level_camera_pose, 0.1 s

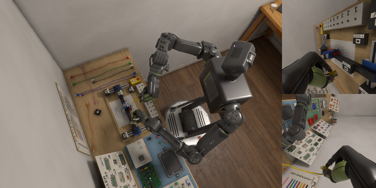R 31 914 349, -70 64 -32, 42 0 -91, 2, tips 16 33 125, 16 56 127, 7 45 65, -10 42 58, -22 41 53. L -15 1276 343, -72 69 -12, -1 -18 -98, 0, tips 14 -36 125, 16 -57 126, 7 -43 67, -10 -40 59, -21 -40 54. Base. Camera 1424, 3 92 38, 100 -3 0
R508728337430564468542500409002t500500500i500500500m500500500r500500500l500500500 L496819336428569488499482402000t500500500i500500500m500500500r500500500l500500500 B500500500

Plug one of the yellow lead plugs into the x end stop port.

R508730337430564468542500409000t501509498i502490497 L496819336429568484510486401000t502483494i502515495m500500497r500499498l500499498
